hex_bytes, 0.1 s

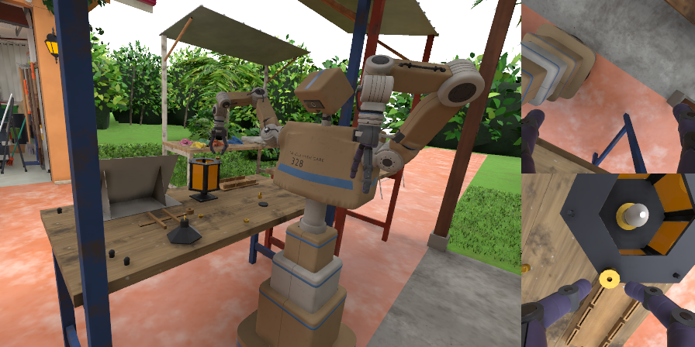R -228 247 1434, 0 100 0, -96 0 28, 33, tips 0 -25 146, 0 25 146. L 281 156 648, 0 100 0, -15 0 -99, 126, tips 0 75 146, 0 -74 147. Base. Camera 515, 2 24 97, 100 -9 0

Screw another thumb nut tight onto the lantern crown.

8517F57B38017FE748B96800800800800800800800800800800800800000800800800800800800800800800
